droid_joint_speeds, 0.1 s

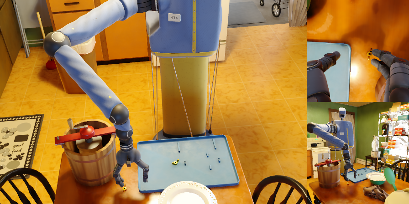R joints 91 40 -119 95 -51 -11 -133, 842 -252 64, 23 7 -97, 12 -99 -4, 88, tips 0 -61 177, 15 48 178, -15 49 178. Torso joints 784. Base. Camera 1951 -15 1436, -77 -8 -63, -6 100 -5

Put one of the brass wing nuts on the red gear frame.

[0.00, -0.14, 0.02, -0.30, -0.34, 0.34, 0.25, 0.55, 0.000, 0.037, 0.000, 0.000, -0.037, 0.000, 0.000, -0.039, 0.000, 0.000, 0.000, 0.000, 0.00]
